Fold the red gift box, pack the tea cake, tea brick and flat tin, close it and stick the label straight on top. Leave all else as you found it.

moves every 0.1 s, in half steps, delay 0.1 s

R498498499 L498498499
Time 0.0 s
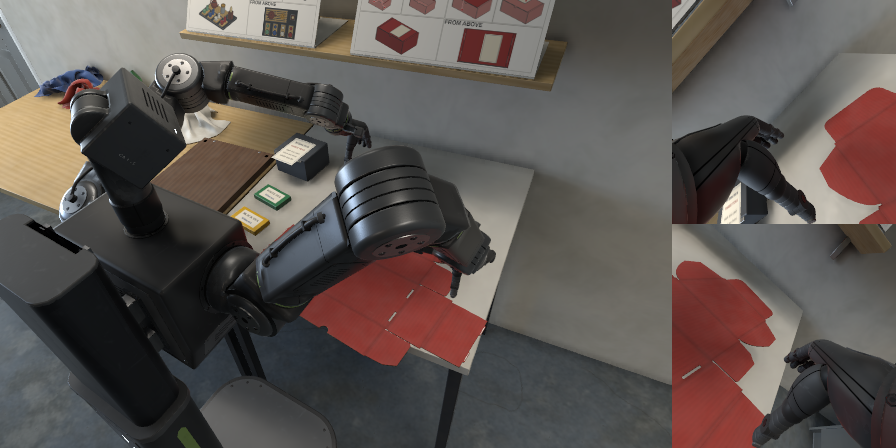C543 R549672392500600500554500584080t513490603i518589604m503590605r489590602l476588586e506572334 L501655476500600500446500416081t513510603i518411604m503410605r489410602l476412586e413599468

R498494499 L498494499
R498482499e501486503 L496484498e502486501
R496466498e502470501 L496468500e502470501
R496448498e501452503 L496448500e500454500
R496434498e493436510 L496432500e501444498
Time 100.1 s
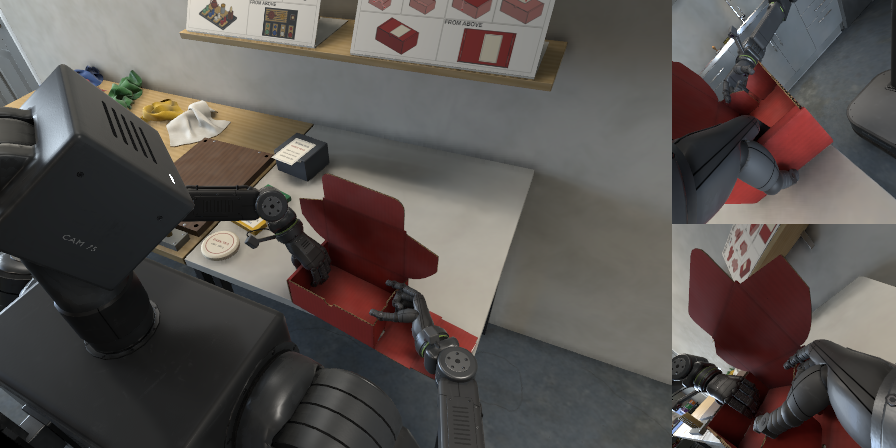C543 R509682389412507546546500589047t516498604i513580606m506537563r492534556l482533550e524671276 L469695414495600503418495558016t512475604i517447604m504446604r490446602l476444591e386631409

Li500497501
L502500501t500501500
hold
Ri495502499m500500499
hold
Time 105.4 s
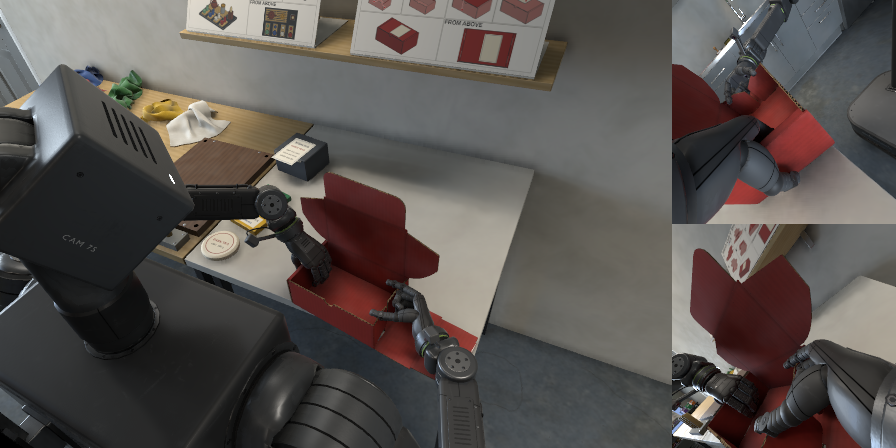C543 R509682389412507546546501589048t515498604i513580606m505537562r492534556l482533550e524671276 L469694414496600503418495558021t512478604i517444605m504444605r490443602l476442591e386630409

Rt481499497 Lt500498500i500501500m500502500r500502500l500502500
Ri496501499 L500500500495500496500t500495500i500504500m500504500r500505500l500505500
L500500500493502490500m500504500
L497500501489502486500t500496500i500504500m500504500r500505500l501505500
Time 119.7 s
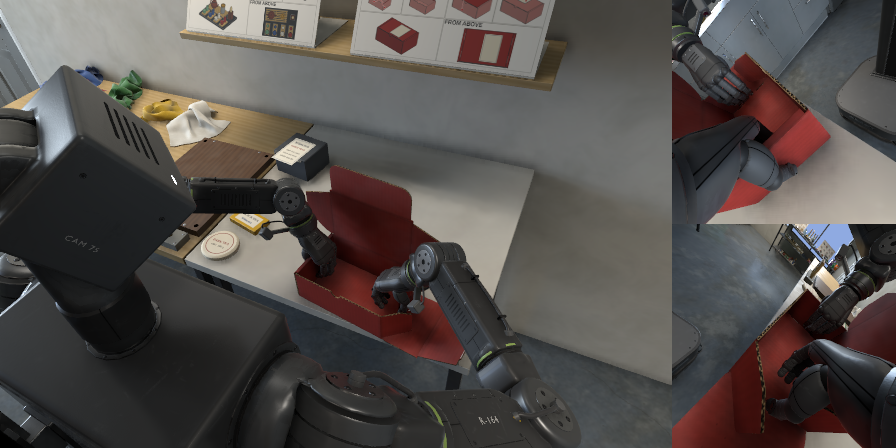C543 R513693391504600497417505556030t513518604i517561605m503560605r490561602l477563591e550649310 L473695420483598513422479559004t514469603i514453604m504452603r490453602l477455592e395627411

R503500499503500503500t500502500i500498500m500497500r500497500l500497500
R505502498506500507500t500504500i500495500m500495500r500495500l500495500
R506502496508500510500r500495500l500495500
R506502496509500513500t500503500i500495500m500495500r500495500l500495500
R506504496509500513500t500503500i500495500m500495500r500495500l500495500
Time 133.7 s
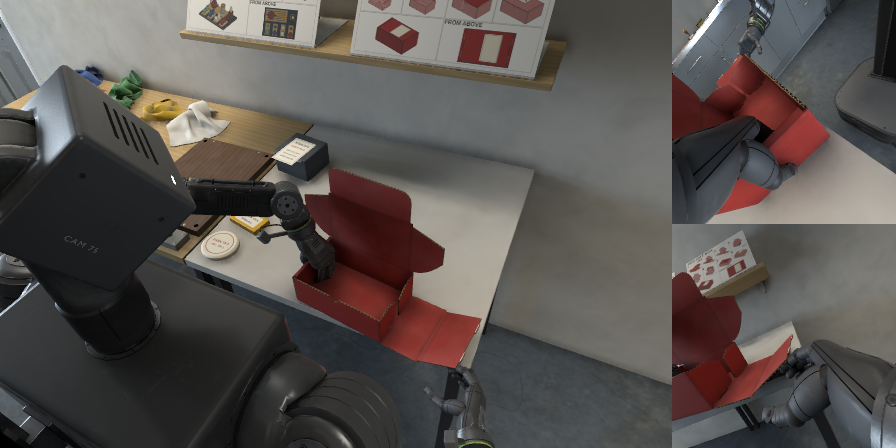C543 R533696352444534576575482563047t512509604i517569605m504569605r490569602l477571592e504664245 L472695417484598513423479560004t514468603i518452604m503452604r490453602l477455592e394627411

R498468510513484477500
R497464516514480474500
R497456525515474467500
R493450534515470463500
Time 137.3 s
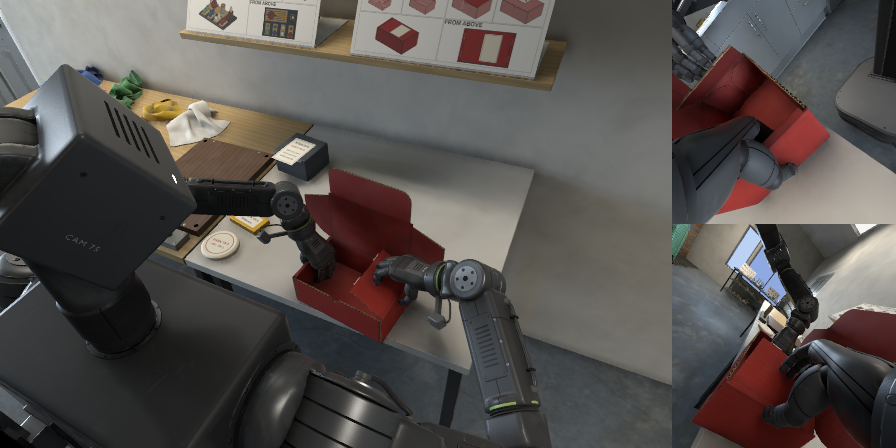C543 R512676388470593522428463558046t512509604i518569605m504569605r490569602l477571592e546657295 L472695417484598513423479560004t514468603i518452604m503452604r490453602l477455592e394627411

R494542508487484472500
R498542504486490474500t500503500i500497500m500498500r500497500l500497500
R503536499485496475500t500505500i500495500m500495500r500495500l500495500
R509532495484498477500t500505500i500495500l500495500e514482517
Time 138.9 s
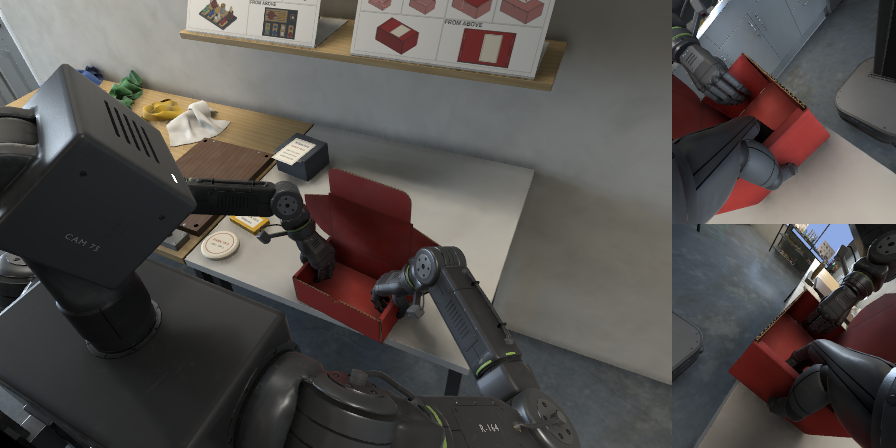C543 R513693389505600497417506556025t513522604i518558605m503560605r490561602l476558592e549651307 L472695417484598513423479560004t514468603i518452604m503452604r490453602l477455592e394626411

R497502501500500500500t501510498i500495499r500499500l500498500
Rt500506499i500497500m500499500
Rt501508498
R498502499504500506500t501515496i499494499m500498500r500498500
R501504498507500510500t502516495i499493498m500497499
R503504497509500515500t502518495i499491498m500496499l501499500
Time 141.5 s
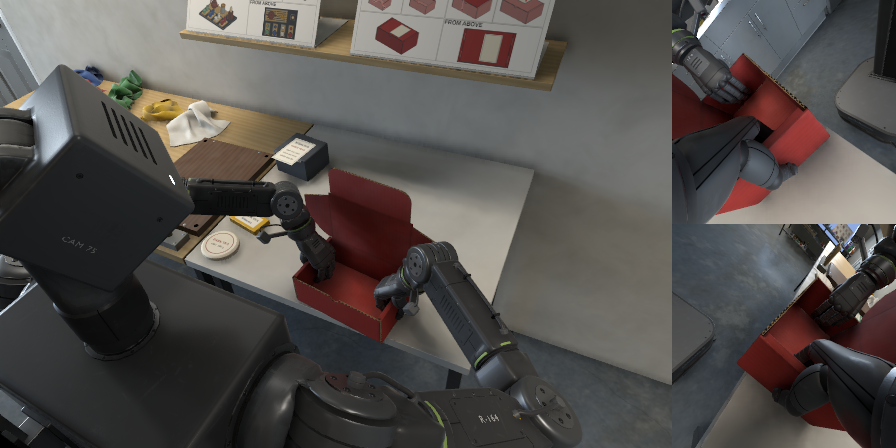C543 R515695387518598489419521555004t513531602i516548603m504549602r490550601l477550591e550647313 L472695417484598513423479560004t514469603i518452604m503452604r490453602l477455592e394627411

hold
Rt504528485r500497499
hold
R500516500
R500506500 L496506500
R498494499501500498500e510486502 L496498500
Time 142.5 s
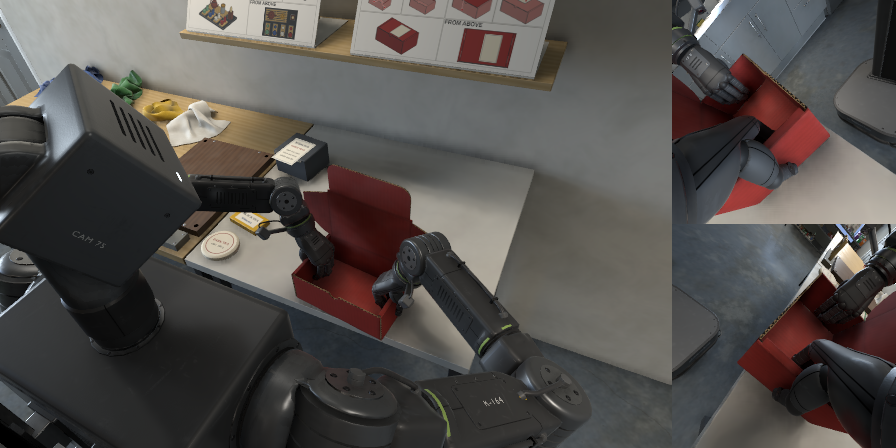C543 R515690388520597488419523554004t512532602i516549603m504550603r489550602l477550591e554641314 L471691418483598513423479560004t514468604i518451605m503452604r490453602l477455592e392624412

Lt503475488i499513495
L499494497t503476488
R500496500 Lm501506498
hold
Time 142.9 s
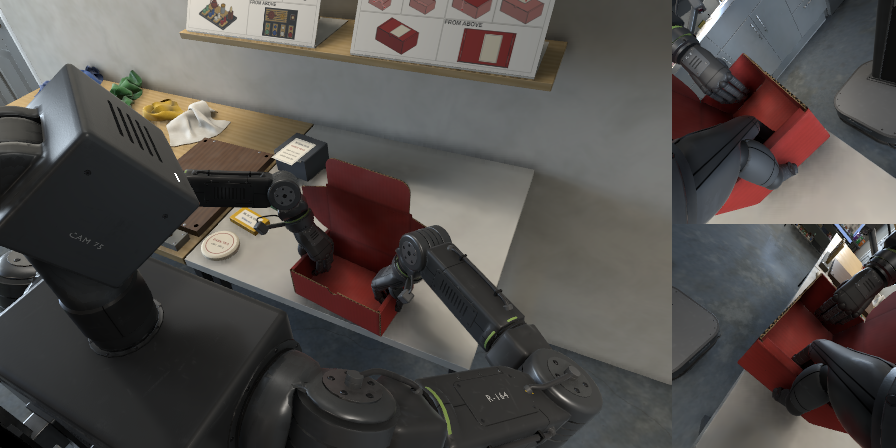C543 R514688388520597488419523555004t512532602i516549603m504550603r489550602l477550591e555639314 L471689417483598513423479560004t514468604i517451605m503452604r490453602l477454592e392623412

Rt505526485i501486494m500495497r501496499 B501501500
Lt503477489i500512495l500501500 B507506500
B518516499
Lt503478489m500506497 B530526499
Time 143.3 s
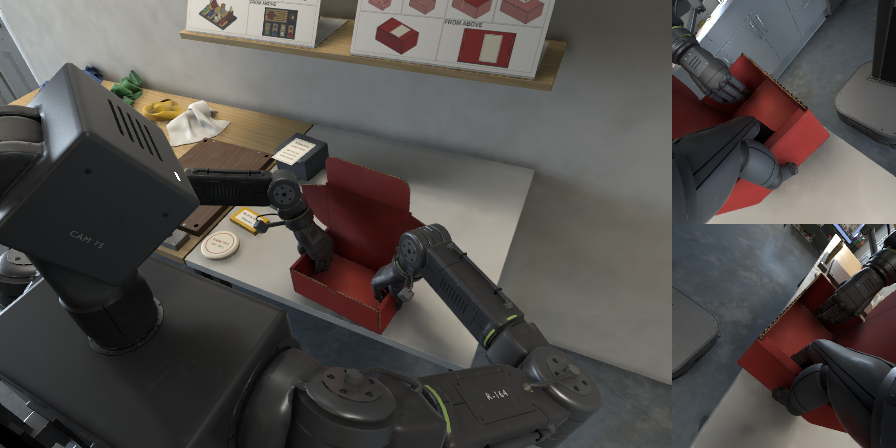C543 R514688390520597489419523555004t513532602i517549603m503550603r490550602l477550591e554639318 L471688420483598514423478560004t514468604i517451605m504452604r490453602l477455592e391623416

B538532499
B540533500
Lt503476488i500513495 B535530499
Lt503474487i500514494m500507497 B525522499
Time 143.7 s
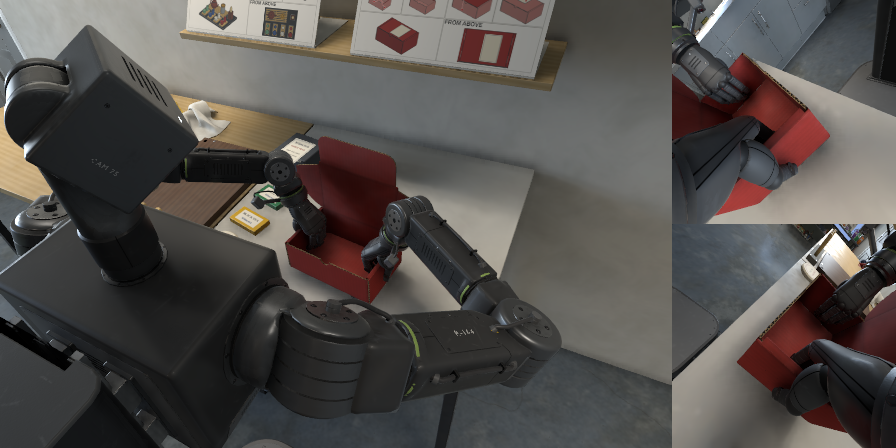C543 R509689413520597487420524555004t513532602i517549603m503550603r490550602l477550591e549639338 L466690442483598512423479560004t514469603i517451605m503452604r490453602l477455592e387623436

Lt503473486 B512510500
hold
Lt503474487
hold
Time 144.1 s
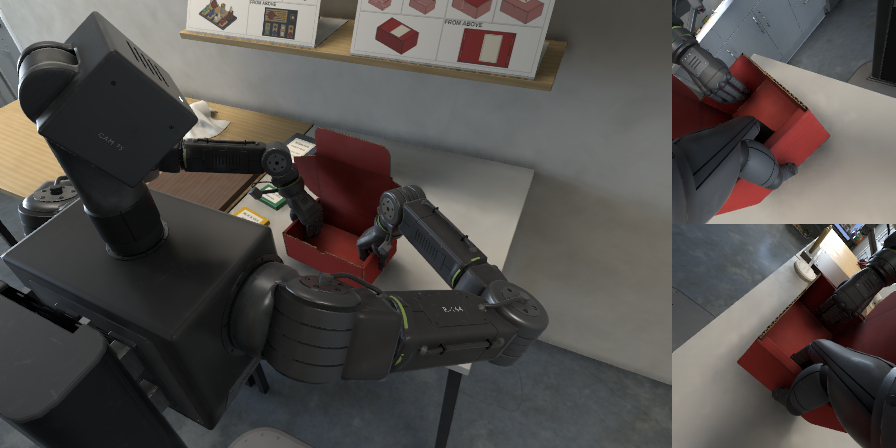C543 R509688414520597488420523555004t513532602i517549603m503550603r490550602l477550591e549639341 L465688444483598513423478560004t514468603i517451605m503452604r490453602l477455592e386623440

hold
hold
hold
hold
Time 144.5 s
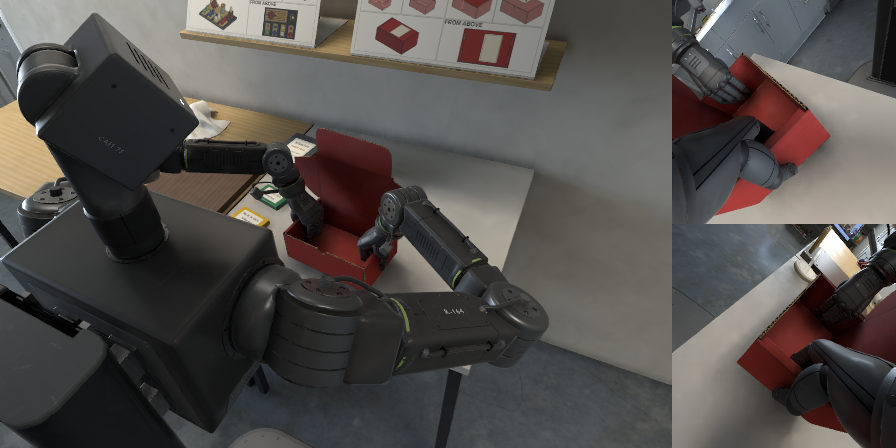C543 R508688415520597488420523555004t513532602i517549603m503550603r490550602l477550591e549639341 L465689445483598513423479560004t514468603i517451605m503452604r490453602l477455592e386623440

hold
hold
hold
R494514504500488500500e499496513 L483512484501488498500
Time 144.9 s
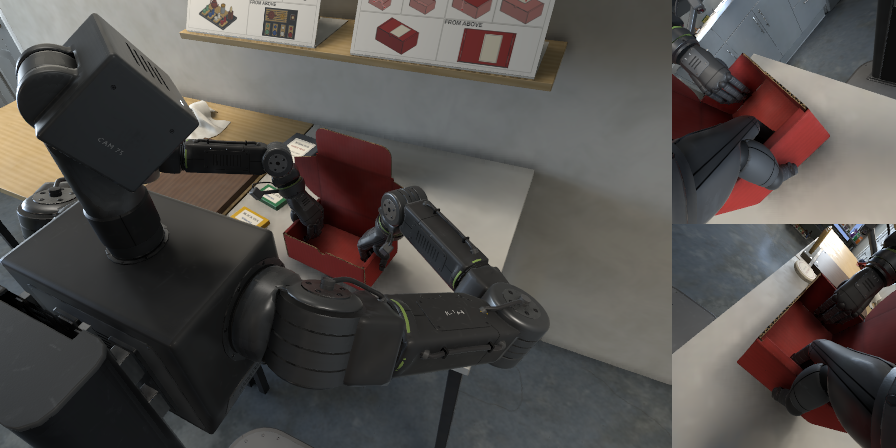C543 R509688415520597488420523555004t513532602i517549603m503550603r490550602l477550591e549639341 L465689445483598513423479560004t514468603i517451605m503452604r490453602l477455592e386623440

R489528504500476500500e496492522 L470524469501476498500
R489534504500476500500 L469532468501476498500
R492532503 L480532477
R496524500 L490524489
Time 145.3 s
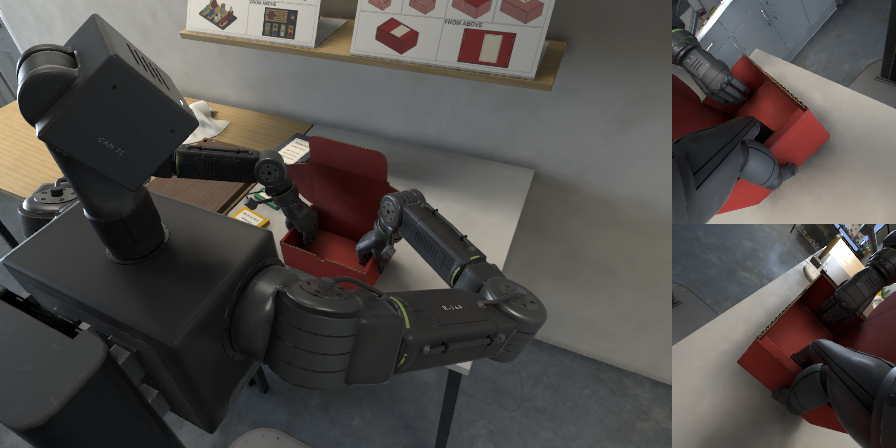C543 R507693416521597490414523546004t513532602i517549603m503550603r490549602l477550591e548639344 L462693441483598511417480552004t514469604i517452605m503452604r490453602l477455592e381625439

R498518499t503520491i499489496m500497499 L498516495t502481491i500510496m501505498r500503498
Rt501507498i500496499m500499500r500499500 L499510497t501493498i500503499m500502500r500501500
R498506499t500499500i500501500m500501500r500501500l500501500 Lt500501500i500499500m500499500r500499500l500499500
Ri501502500r500502500l500502500 Lt500501500i500498500r500498500l500498500
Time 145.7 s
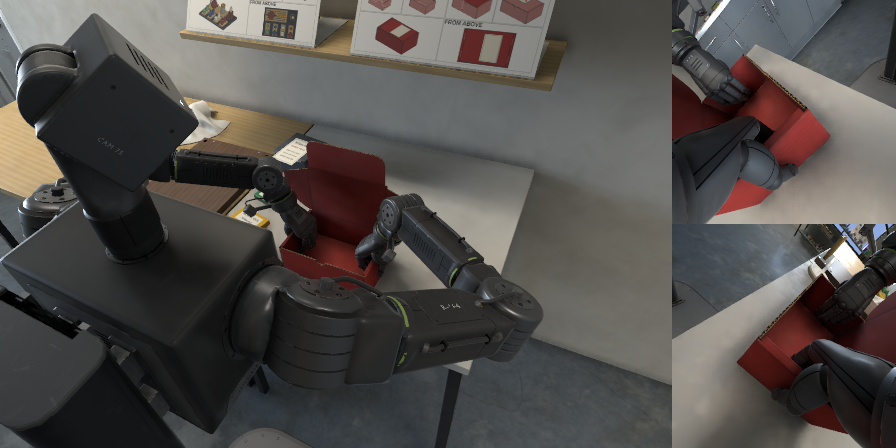C543 R507694416521597490414523545006t513530603i517549603m503550603r490549602l477550591e548639344 L461695441483598511416480551006t514470604i517451605m503452604r490453603l477455592e381626439

Rt500499499i500503500m500502500r500503500l500503500 Lt500501500i500498500m500498500r500498500l500497500
Rt500499499i500503500m500503500r500503500l500503500 Lt500501500i500498500m500497500r500497500l500497500
Rt500493500i500506501m500507501r500507500l500507500 Lt500506500i500494500m500494500r500493500l500494500
Rt500490501i500508501m500508501r500508500l500508500 Lt499511500i500491500m500491500r500491500l500490500
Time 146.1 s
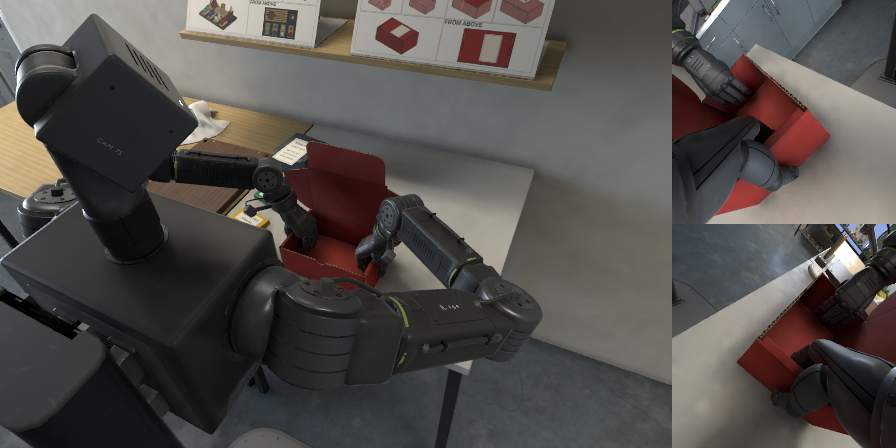C543 R507695416521597490414523545013t513527603i517553604m503554603r490553602l477554591e547640344 L461695441483598511416479551012t514473604i517448605m503448604r490449602l478451592e381626439

Rt500489502m500505502 Lt499512500m500493501r500491500
Rt500491502i500503501l500504501 Lt499510500i500496501l500492500
Rt500494501m500501501 Lt499506500m501498501l499494500
Ri500500501 Lt500499500
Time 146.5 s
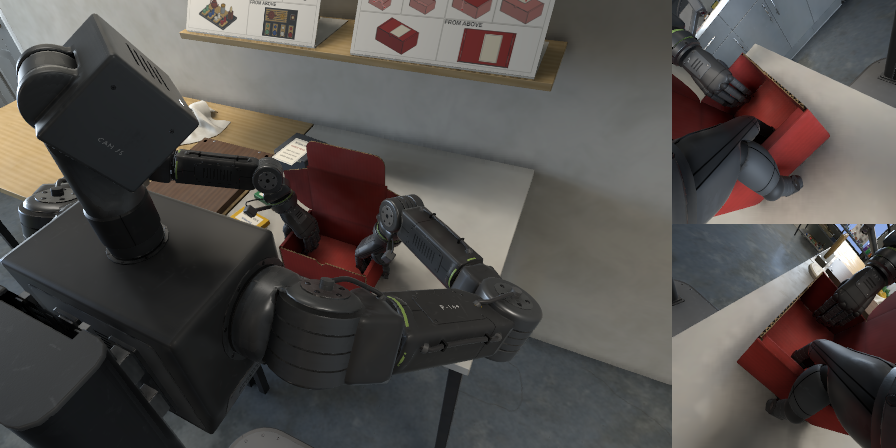C543 R507695416521597490414523545030t513516605i517559605m503559605r490560602l477562592e547640344 L461695441483598511416479551032t513485604i517440605m503441605r490440602l477440592e381626439

Lt500496500
Rt500501500
Rt500503500
Rt500504500
Rt500504500
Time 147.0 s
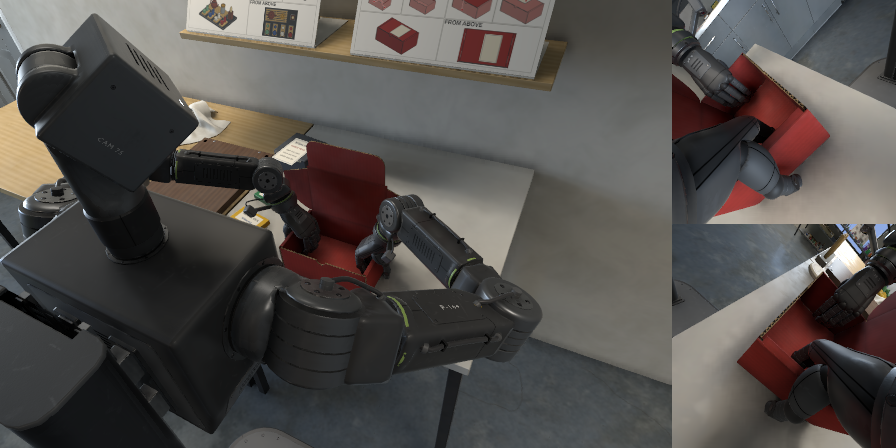C543 R507695416521597490414523545029t513518605i517559606m503559605r490560602l477562592e547640344 L461695441483598511416479551028t513481604i517441606m504441605r490440602l477438592e381626439

Rt500503500 Lt500499501
Rt500503500
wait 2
R499498497
R498498495
Rt500500499
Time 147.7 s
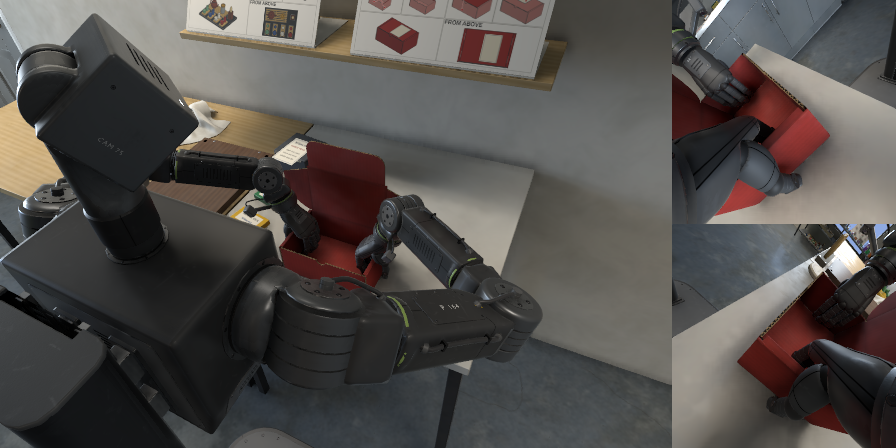C543 R507695416521597490414523545026t513520605i517559606m503559605r490560602l477562592e548640344 L461695441483598511416479551028t513481605i517441606m504441605r490440602l477438592e381626439

Rt500499500
Lt499500499
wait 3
R498462499 L501462498
R498428499501500503500e521456507 L501426498500496500500t500503500i501497500m500497500r500497500l500497500
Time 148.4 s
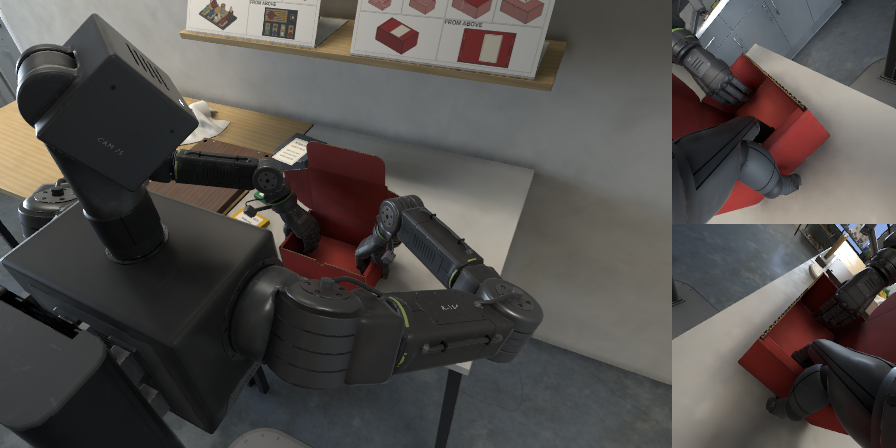C543 R507695416521597490414523545027t513519605i517559606m503559605r490560602l477562592e548639344 L461695441483598511416479551028t512481604i517441606m504441605r490440602l477438592e381626439

R501406498508506510500e531448490 L501404498501484498500t500509500i501492500m500491500r500492500l500492500
R503408495518510524500 L496404498500468496500t501514501i500486500m500486500r500487500l500487500
R507418490524514533500 L487414499501456494500t501517501i500483500m500483500r500485500l500486498
R513424486529516538500 L475424502502450492500t500518500i500482500m500483500r500484499l500486496
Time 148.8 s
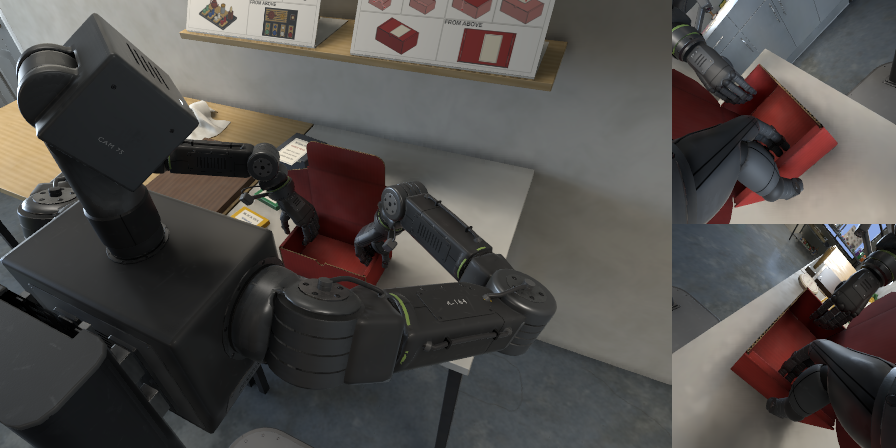C543 R507682416514599495414515549027t513519605i517559606m503559605r490560602l477562592e553633340 L461682441483598510412480543048t512491605i518430606m504430606r490430603l476427592e376620440

R524434476531518538500 L456444504502448492500r500487499l500491496
R536446466530518540500 L439464507500448491500
R545462455530518540500 L427480515500446491500
R550474448532518541500 L423490519500446491500l500498499
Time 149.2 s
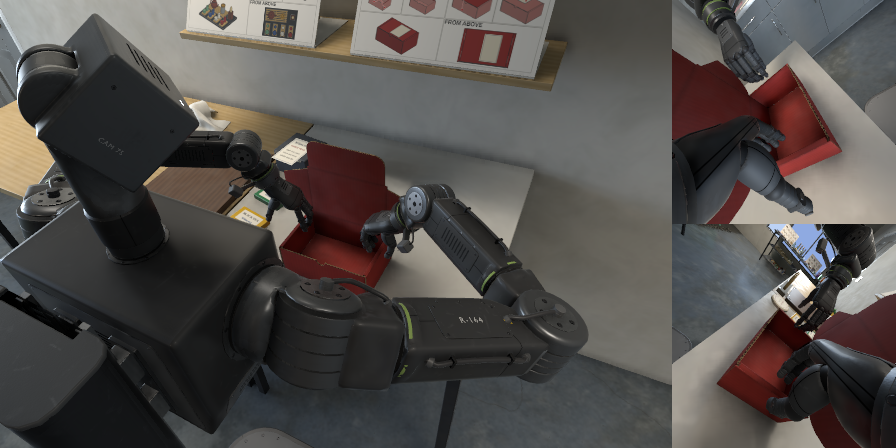C543 R510672413494599510418490557027t513519605i517559606m503559605r490560602l477562592e557631325 L455674441485599506403484517078t512506604i518415606m504416606r490415602l477417589e364616437

R555482444532518541500 L422496526502446492500e416482463
R557488443532518541500 L423500533502448492500
R559490444530518540500 L427500539502448492500
R559492444531518538500 L429500544502448492500
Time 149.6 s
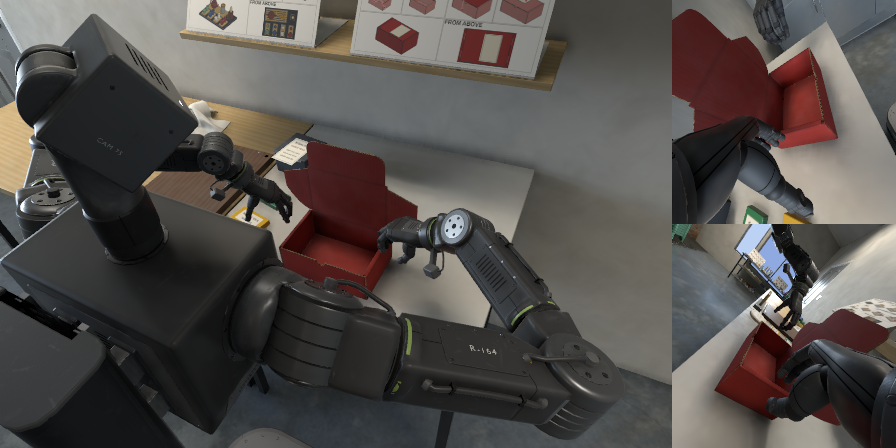C543 R516669406476594525427466559027t513519605i517559606m503559605r490560602l477562592e557629311 L445673445488599503401488492078t512506604i518415606m504416606r490415602l477416588e354614432

R559494444531518538500 L432500548502446492500
R556494446529518538500 L435502551502446492500
R544496461522514528500e482506448 L441508556502446492500
Re487508470 L448516560502448492500
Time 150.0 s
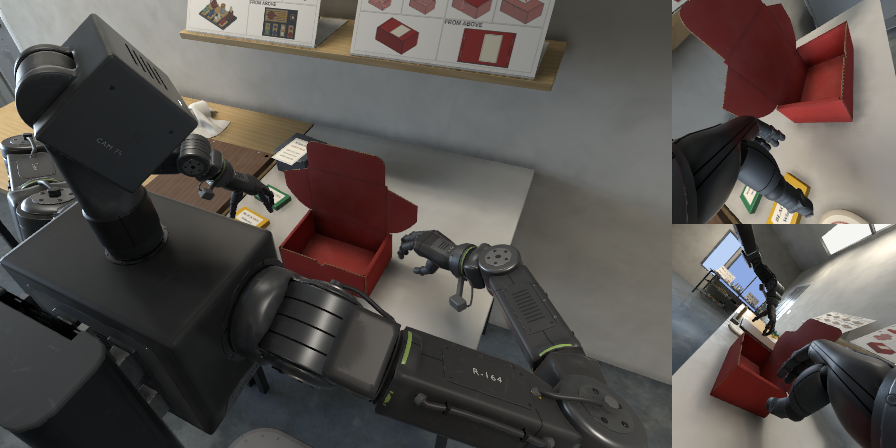C543 R526667398459581543444441558027t513519605i517559606m503559605r490560602l477562592e555627295 L433673453493600501408493461078t512506604i518415606m504416606r490415602l477416588e343612425

L460526563502448492500
R504500495 L474534567502448492500
L486540568502446492500
L495542564502450492500
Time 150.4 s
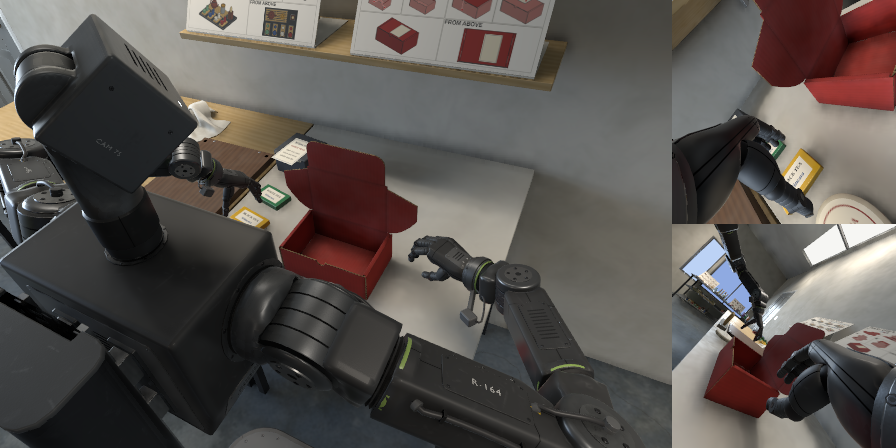C543 R528667396457577547448436557027t513519605i517559606m503559605r490560602l477562592e554628293 L427677463497600499422497437078t512506604i518415606m504416606r490415602l477416588e343614424

L501532547503462495500
hold
hold
hold
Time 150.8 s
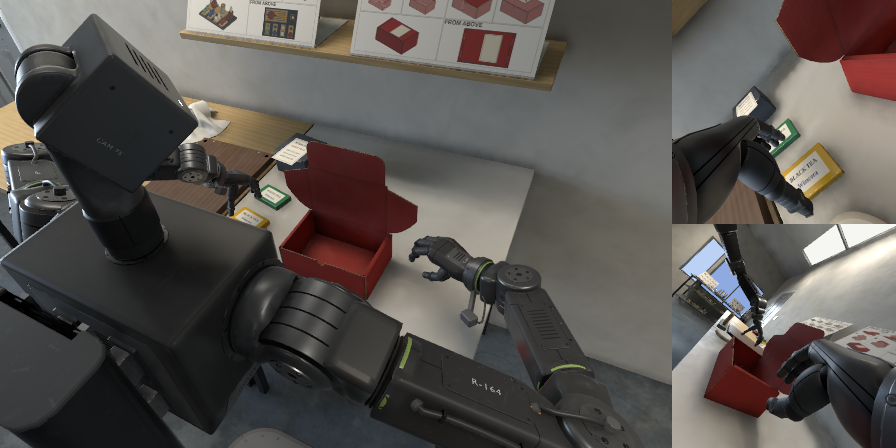C543 R528667396457577547449436557027t513519605i517559606m503559605r490560602l477562592e554628293 L427682470500600500436499423078t512506604i518415606m504416606r490415602l477416588e345617425

hold
hold
L492536503500498500500
L489570506500496500500
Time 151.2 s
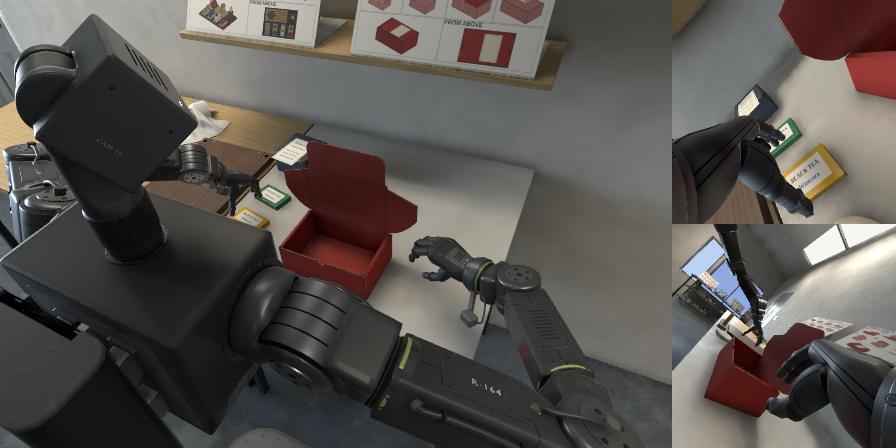C543 R528667396457577547448436557027t513519605i517559606m503559605r490560602l477562592e554628293 L427682470500600500437500423078t512506604i518415606m504416606r490415602l477416588e345617425

L489586506
L492576503500496500500
L496556500
L496540498
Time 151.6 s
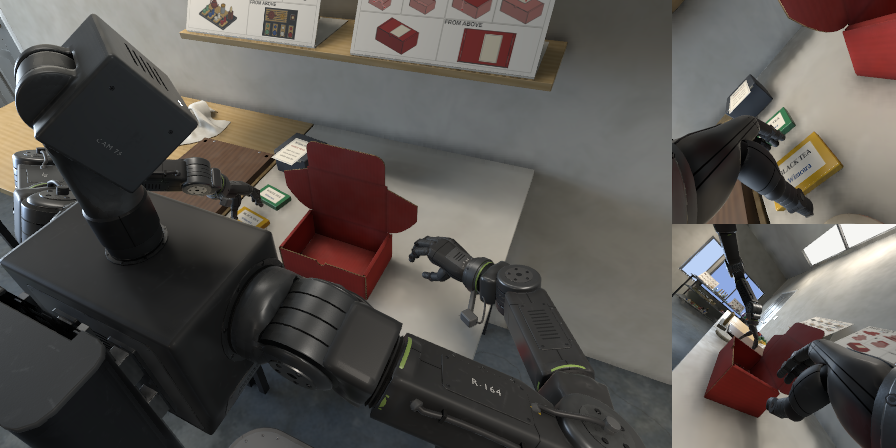C543 R528667396457577547448436557027t513519605i517559606m503559605r490560602l477562592e554628293 L426694471500600500438499421078t512506604i518415606m504416606r490415602l477416588e347622426

L499524497
hold
hold
Lt501497500m500502500r500504500l500502501
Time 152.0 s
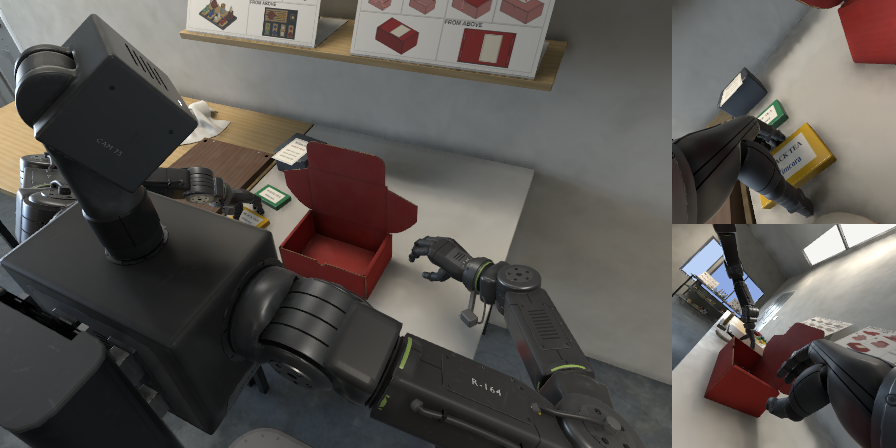C543 R528667396457577547448436557027t513519605i517559606m503559605r490560602l477562592e554628293 L426698471500600500439500421078t512506604i518415606m504416605r490415602l477416588e348623426

Lt501491500i500506500m500508500r500510500l500507503
Lt500488500i500509500m500512500r500513500l500510504
Lt500489500i500509499m500512500r500512500l500511503
Lt500496500i500509499m500510500r500506500l500505501
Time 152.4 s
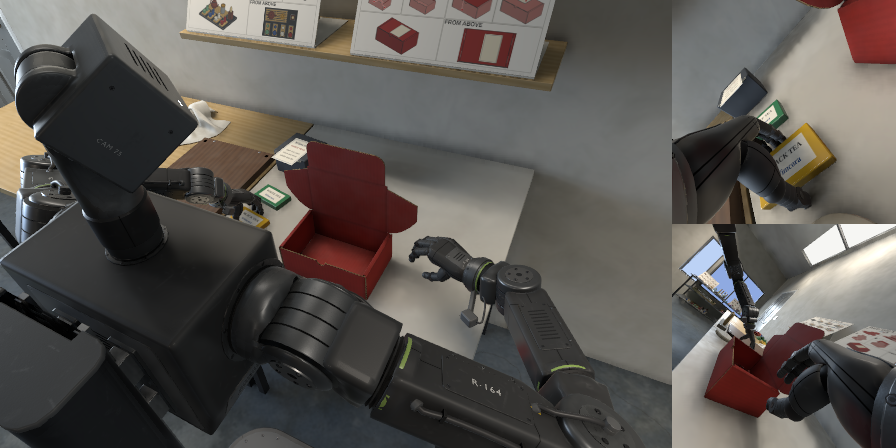C543 R528667396457577547449436557027t513519605i517559606m503559605r490560602l477562592e554628293 L426698471500600500439500421061t513496605i518423606m504423605r490426602l477425592e348623426

Lt500499500i500503500m500505500r500500501l500502499
Lt500501500i500505500m500504500l500495499
Lt500492500i500503500m500501500r500501500
Lt500483499i500507500m500503500l499495499
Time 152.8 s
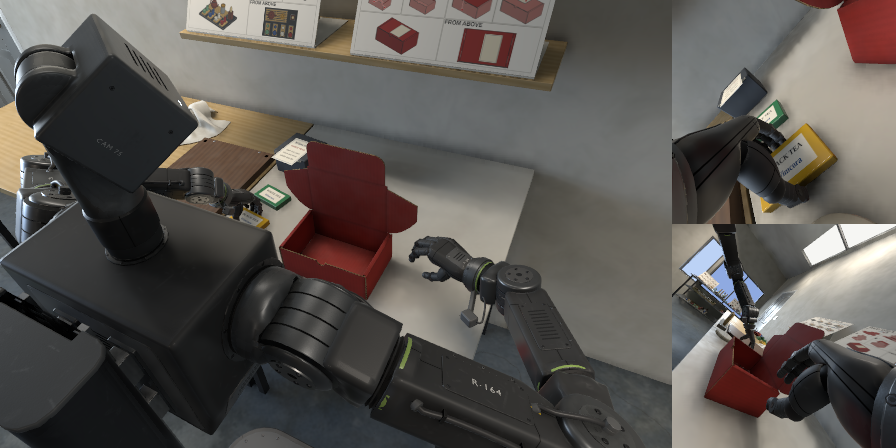C543 R528667396457577547449436557027t513519605i517559606m503559605r490560602l477562592e554628293 L426698471500600500439500421054t513496605i518429605m504429605r489427603l478429593e348623426

Lt501476497i500509499m500505499
Lt501478497i500510499m500506499r500503500
Lt501478497i499512499m500508499
Li499513499m500509499
